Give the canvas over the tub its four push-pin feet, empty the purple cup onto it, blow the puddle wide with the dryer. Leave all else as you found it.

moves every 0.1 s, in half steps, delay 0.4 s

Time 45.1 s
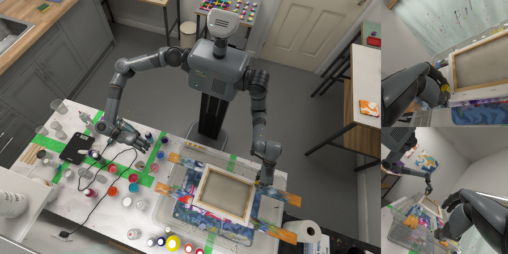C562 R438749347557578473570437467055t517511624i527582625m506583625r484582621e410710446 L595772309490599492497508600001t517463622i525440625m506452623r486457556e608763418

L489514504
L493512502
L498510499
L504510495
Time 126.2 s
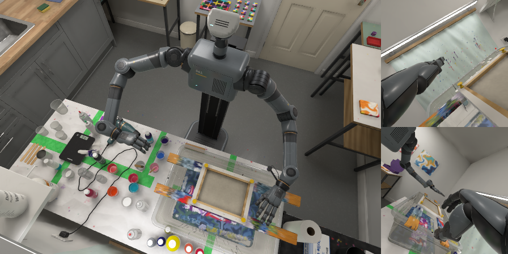C562 R438749347557578473570437467055t517511624i527582625m506583625r484582621e410710446 L595764279462580453541560569028t558397574i533357597m506347601r478356597e638741399

L605484564495454519500
L605486564495454516500
L605486564495454516500
L599486559496458515500
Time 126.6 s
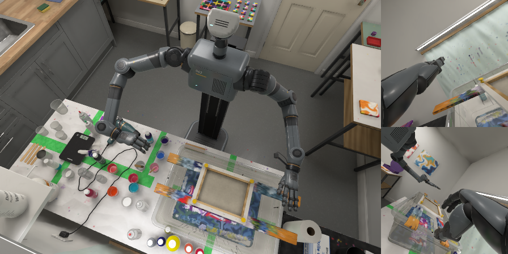C562 R438749347557578473570437467055t517511624i527582625m506583625r484582621e410710446 L617757292470573439509566575028t558397574i533357597m506347601r478356597e641739423

L563492536498474509500
L523500513
L503502500500498500500
hold
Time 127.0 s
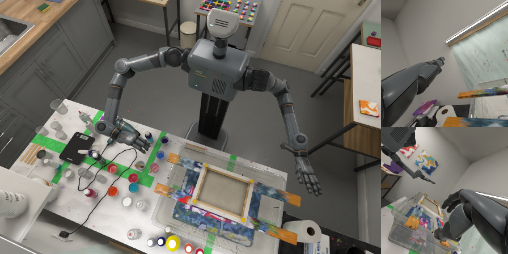C562 R438749347557578473570437467055t517511624i527582625m506583625r484582621e410710447 L640752306483568428475567570028t558397574i533357597m506347601r478356597e636739442

hold
R538512481
R575526462
R591530454
